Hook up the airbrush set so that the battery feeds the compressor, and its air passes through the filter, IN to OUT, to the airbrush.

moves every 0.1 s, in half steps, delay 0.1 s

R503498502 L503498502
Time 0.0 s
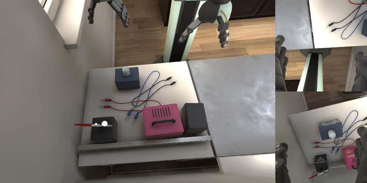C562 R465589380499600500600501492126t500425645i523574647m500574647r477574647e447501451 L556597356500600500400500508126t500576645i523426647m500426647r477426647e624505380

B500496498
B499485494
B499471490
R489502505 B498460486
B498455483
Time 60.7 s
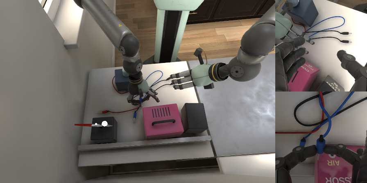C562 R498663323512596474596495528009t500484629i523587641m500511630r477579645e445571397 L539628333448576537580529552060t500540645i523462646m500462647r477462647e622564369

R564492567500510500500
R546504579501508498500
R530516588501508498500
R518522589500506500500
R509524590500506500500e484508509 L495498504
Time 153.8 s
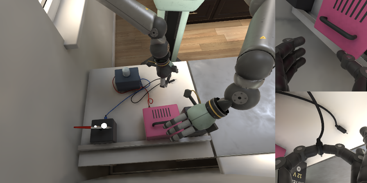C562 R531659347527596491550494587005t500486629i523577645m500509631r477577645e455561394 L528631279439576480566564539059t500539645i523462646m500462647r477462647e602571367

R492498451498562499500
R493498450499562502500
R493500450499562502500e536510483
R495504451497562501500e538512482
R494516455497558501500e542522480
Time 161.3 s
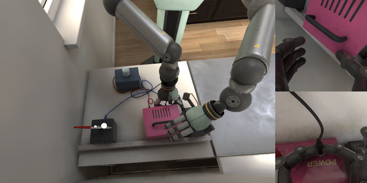C562 R527669315507596473600495507005t500486629i523578645m500509632r477577645e475574385 L530640281440577480567563539057t500537644i523462646m500462647r477462647e603576366

R500498500
R502498501
Lt500516501
hold
hold
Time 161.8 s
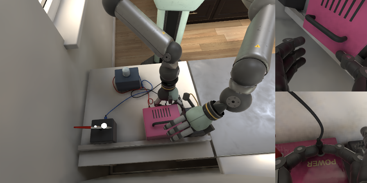C562 R527669315506596473600495507005t500486629i523578645m500509632r477577645e475573385 L530640281440577480567563539057t500537644i523462646m500462647r477462647e603576366

hold
R499498502 Lt500516501
R499498504
Lt500517501
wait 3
R500500500500500500500
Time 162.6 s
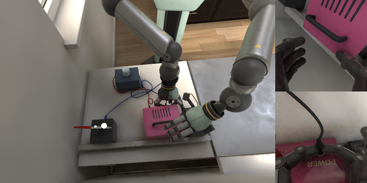C562 R527669315506596472600495506004t500486629i523578645m500508632r477577645e474573385 L530640281440577480567563539058t500538644i523462646m500462647r477462647e603575366

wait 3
Rt500511493m500482487r500501500 Lt500517501
Rt500502499m500496498r500501500
Rt500499500m500500501r500500499
Rm500501500r500500499
Rt500499500r500501500
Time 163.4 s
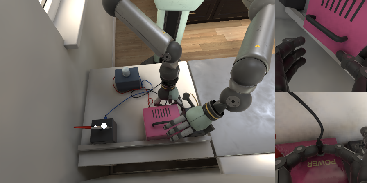C562 R527668315506596472600495506006t500486630i523578645m500509632r477576645e475573385 L529640281440577480567563539058t500538645i523462646m500462647r477462647e603575366

Rt500499499m500501499r500501500
Rt500496499i500502499m500505499r500502500
Rt500492499i500512494m500510498r500513494
Rt500491500i500514492m500510499r500520489
Rt500495500i500514492 Lt500518500
Rt500499500i500513491m500503500r500515489
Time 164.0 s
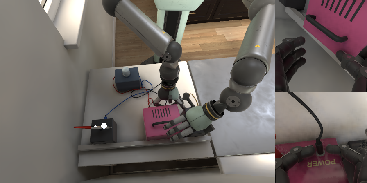C562 R527669315506596472600495506021t500479629i523588640m500518631r477587641e475573385 L529640281440577480567563539058t500538645i523462646m500462647r477462647e603576366

Rt500501500i500510492r500509492
L500514500
Ri500504497 L500498500
R499494504500498500500r500504496 L503484502
R501478517500492500500r500504496 L514472507t500514500
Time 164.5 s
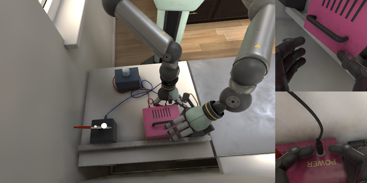C562 R527669315506596472600495506025t500478629i523599632m500520631r477599633e475573385 L529640280440577480567563539061t500541645i523462646m500462647r477462647e603575366

R504466534500478500500 L532462514t500509500
R511468548500456500500 L555456522t500495500
R517476554501440498500 L577458530t500488500
R520488559503430499500r500504496 L593462533t500488500
R522496560502424501500e482482509 L604462536t500491500
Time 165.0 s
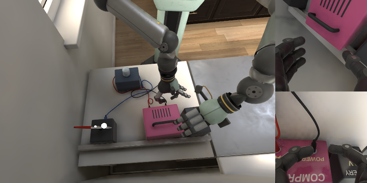C562 R530662324515596475593495535025t500478629i523603629m500520631r477598633e466568388 L540630284439577479567564539068t500548645i523462646m500462647r477462647e620570368

R523506559502422501500e491484506 L605462537
R523510559503422499500r500504496e499494502 L603466537
R522516560503422499500e506496499 L596468533e569482534
R523516559502424501500 L579472529e552482530
R524518557502424501500r500504496 L559480523
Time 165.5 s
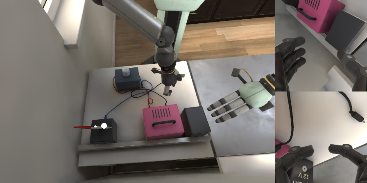C562 R537664341527596492545495589025t500478629i523603629m500520631r477598633e463564390 L569621293439576479567564539060t500540645i523462646m500462647r477462647e647565377

R523518556503424499500 L540486515
R521516555503428499500 L517494507
R518514548500436500500
R515510539500450500500r500504496
R508508527500468500500 L498498503
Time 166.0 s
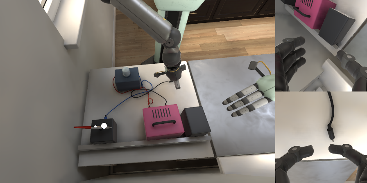C562 R543668356526596511478495597025t500478629i523603629m500520631r477598633e471561388 L578618296439577480567564539060t500540645i523462646m500462647r477462647e653563381

R504502512500486500500
hold
R499498502
R498500503500500500500r500504496
hold
hold
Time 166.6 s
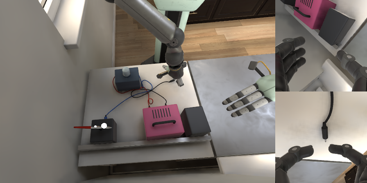C562 R545670359524596515464495593025t500478629i523603629m500520631r477597634e474561387 L578618296439577480567563539060t500540645i523462646m500462647r477462647e653563381

R499498502 L499496502
Rr500504497
L499498502
hold
Rr500504496
hold
R496502502r500504497
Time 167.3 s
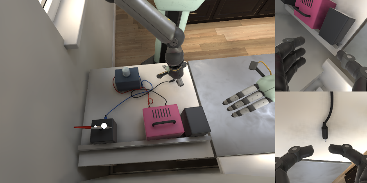C562 R545669359524596515464495593025t500478629i523603629m500520631r477600632e474561387 L578618296439577480567563539060t500540645i523462646m500462647r477462647e653563381

R492504504r500502498
R491506506r500503497
R491506506
R492508504500498500500
R492508504
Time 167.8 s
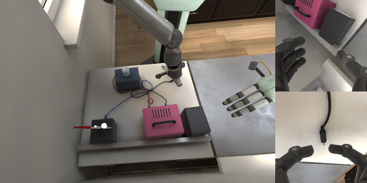C562 R543671360524596515464495593025t500478629i523603629m500520631r477602629e472562387 L578618296439577480567563539060t500540645i523462646m500462647r477462647e653563381

R492508504
R492508504
R492508504
R493508503
R496508502e506500499
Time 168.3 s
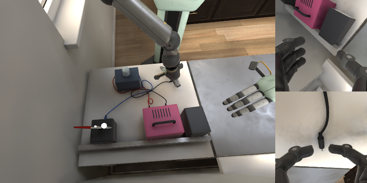C562 R541674360523596515463495593025t500478629i523603629m500520631r477603629e472563387 L578618296439577480567563539060t500540645i523462646m500462647r477462647e653563381

R496510502e508500498
R498508503e504506498
R499506502
R499506502
R499508502
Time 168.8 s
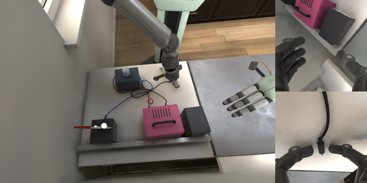C562 R541676360523596515463495593025t500478629i523603629m500520631r477603629e472564387 L578618296439577480567563539060t500540645i523462646m500462647r477462647e653563381

R499506502
R499498502
Rt500500501
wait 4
Rm500499500
Rt500504500m500496500
Rm500495500
Rt500504500m500495500
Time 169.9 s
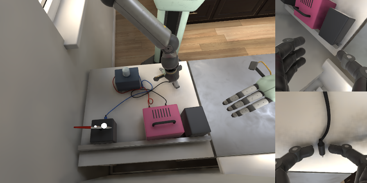C562 R541677360523596515463495593023t500479629i523603629m500519631r477603629e472564387 L578618296439577480567563539060t500540645i523462646m500462647r477462647e653563381

Rt500503500m500495500
R498498503t500503500m500495500
Rt500503500m500495500
Rt500503500m500495500
Rt500504500m500495500
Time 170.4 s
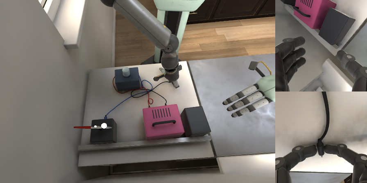C562 R541677361523596515463495593010t500484629i523603629m500512631r477603629e472564387 L578618296439577480567563539060t500540645i523462646m500462647r477462647e653563381

Rt500500499m500498499
R499500502t500503497i500497503m500493495r500497503
Rt500507495i500494505m500487491r500494505
Rt500509494i500494505m500485490r500494505
Ri500494505r500494505
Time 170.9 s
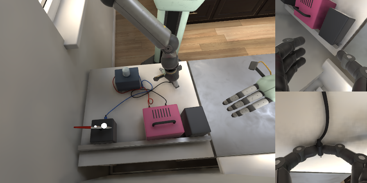C562 R541677360523596515463495593006t500485628i523600631m500509630r477600631e472564387 L578618296439577480567563539060t500540645i523462646m500462647r477462647e653563381

Rt500510495i500494505m500485491r500494505
R501490498500502500500i500494505r500493505
R502476494498508499500i500493506r500493505
R504470486498524499500i500493505
R507474476498542499500r500495503
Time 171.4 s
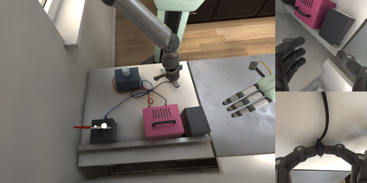C562 R542675360524596514466495594005t500486628i523594637m500509630r477590639e472563387 L578618296439577480567563539060t500540645i523462646m500462647r477462647e653563381

R511482466498552499500i500496503r500497502
R513488463498556499500
R514492461500558500500r500498501
R516494462498558499500i500500499r500499500
R514494464498558499500
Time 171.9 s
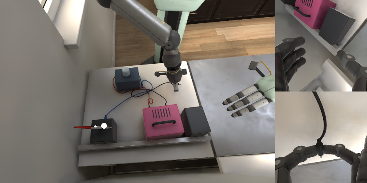C562 R544670351528596503507495600005t500486628i523588641m500509630r477587641e469566387 L578618296439577480567563539060t500540645i523462646m500462647r477462647e653563381

R514496464498558499500i500500499r500498501e519512493
R514496461497558501500i500495503r500496502
R514494461497558501500i500493504
R516494462498560499500
R516496462498558499500i500496502r500497501
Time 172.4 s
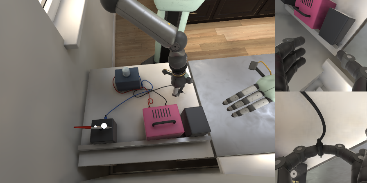C562 R549669338524596486563495577005t500486628i523584643m500509630r477582643e474570386 L578618296439577480567563539060t500540645i523462646m500462647r477462647e653564381

R517496461498558499500
R517498461497558501500i500498501r500497501
R517500461497556501500
R515500460498554499500
R512504465498542499500
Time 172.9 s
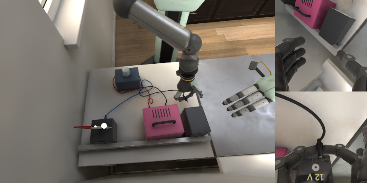C562 R553670326514596475595495532005t500486628i523580645m500509630r477578645e486575383 L578618296439577480567563539060t500540645i523462646m500462647r477462647e653564381

R508510470497530501500
R502508482499516502500
R499502494500506500500
R499498502
hold
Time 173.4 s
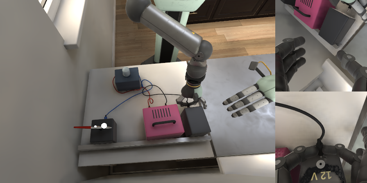C562 R555672319507596473600495508005t500486628i523579645m500509630r477578645e496579383 L578618296439577480567563539060t500540645i523462646m500462647r477462647e653564381

hold
hold
hold
R498496503
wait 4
R499492502
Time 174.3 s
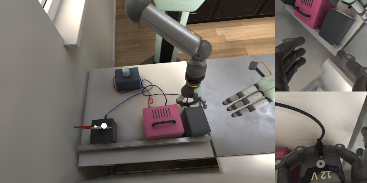C562 R555672319507596473600495508005t500486628i523579645m500509630r477578645e495578383 L578618296439577480567563539060t500540645i523462646m500462647r477462647e653564381

R497488501500498500500
R496488499
R497490498
R499492494
R500496493
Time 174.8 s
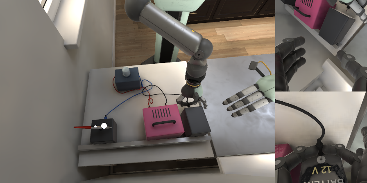C562 R555669318507596473599495509005t500486628i523579645m500509630r477578645e495577383 L578618296439577480567563539060t500540645i523462646m500462647r477462647e653564381

R499498494
R499498494
R497496493
R499496494
R499496494
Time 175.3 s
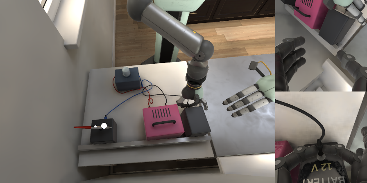C562 R555669316507596473599495509005t500486628i523579645m500509630r477578645e497578383 L578618296439577480567563539060t500540645i523462646m500462647r477462647e653564381

R499496494
R500496493
hold
hold
R498496503
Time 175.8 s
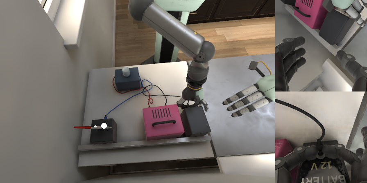C562 R555669315507596473599495509005t500486628i523579645m500509630r477578645e498578383 L578618296439577480567563539060t500540645i523462646m500462647r477462647e653564381

hold
hold
hold
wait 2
R498496503
hold
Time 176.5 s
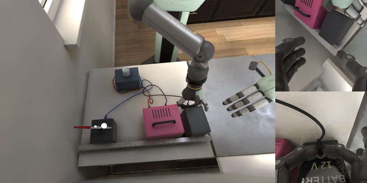C562 R555669315507596473599495509005t500486628i523579645m500509631r477578645e498578383 L578618296439577480567563539060t500540645i523462646m500462647r477462647e653564381

hold
Rt500511493m500482487
Rt500515490m500476481
Ri500499500m500475480
R499498502t500517490m500474480
R499500502i500499500e509496501
R498498499t500514492i500498501m500478484r500498501e509496501
R498496499500498500500r500499501
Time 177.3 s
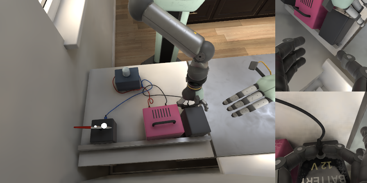C562 R555669315507596473599495509005t500486629i523578645m500509631r477578645e498577383 L578618296439577480567563539060t500540645i523462646m500462647r477462647e653563381

R499496497t500515490i500499500m500476481
R499494494t500516489m500474479
R499494490i500501499
R500496486r500500499
R500496486i500501500
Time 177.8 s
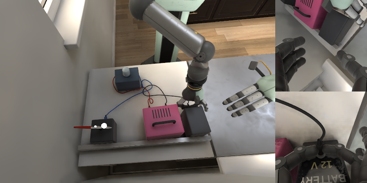C562 R555669314507596474599495510005t500487629i523577645m500509631r477577646e499577383 L578618296439577480567563539060t500540645i523462646m500462647r477462647e653563381

R499496483
R497496479
R496496481
R494494479
R494494477
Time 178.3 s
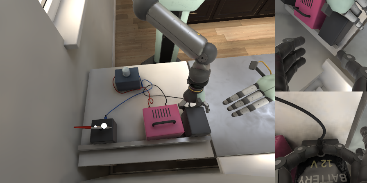C562 R556669312508596474599495511005t500487629i523578645m500509631r477577645e503578384 L578618296439577480567563539060t500540645i523462646m500462647r477462647e653563381

hold
R492494483
R491496489
R490496493
R489496498
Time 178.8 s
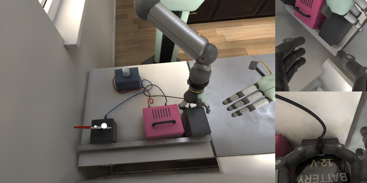C562 R556669312508596474599495511005t500487629i523578645m500509631r477577645e504578384 L578618296439577480567563539060t500540645i523462646m500462647r477462647e652564381

R491496503
R490496508
R490496508
R490498508
R493498507
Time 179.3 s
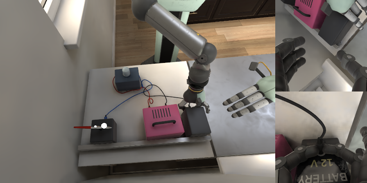C562 R556669312508596473599495510005t500487629i523578645m500509631r477577645e501577383 L578618295439577480567563539060t500540645i523462646m500462647r477462647e653563381

hold
hold
R498498503
hold
hold
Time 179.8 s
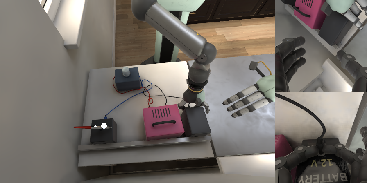C562 R556669312507596473599495510005t500487629i523578645m500509631r477577645e501577383 L578618296439577480567563539060t500540645i523462646m500462647r477462647e653563381

hold
R498498503
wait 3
Rt500513491m500477484
Rt500505497m500490495
Rt500499500m500499500
Rm500501500
Rt500499500
